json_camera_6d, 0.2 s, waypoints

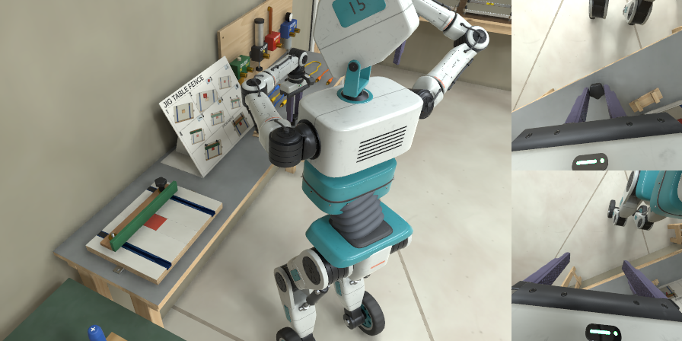R 466 -389 1532, 0 78 63, -88 31 -37, 128. L 156 -225 1728, 0 77 64, -71 45 -54, 36. Base. Camera 965, 0 -77 -63
{"right": {"position": [0.466, -0.389, 1.532], "rotation": [0.482, 0.550, -0.682, -0.876, 0.305, -0.373], "gripper": 0.128}, "left": {"position": [0.156, -0.225, 1.728], "rotation": [0.704, 0.450, -0.549, -0.710, 0.451, -0.541], "gripper": 0.036}, "base": [0.000, 0.000, 0.000]}

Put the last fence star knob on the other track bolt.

{"right": {"position": [0.465, -0.389, 1.532], "rotation": [0.481, 0.556, -0.679, -0.877, 0.306, -0.371], "gripper": 0.128}, "left": {"position": [0.157, -0.226, 1.728], "rotation": [0.701, 0.451, -0.552, -0.713, 0.448, -0.539], "gripper": 0.026}, "base": [0.000, 0.000, 0.000]}
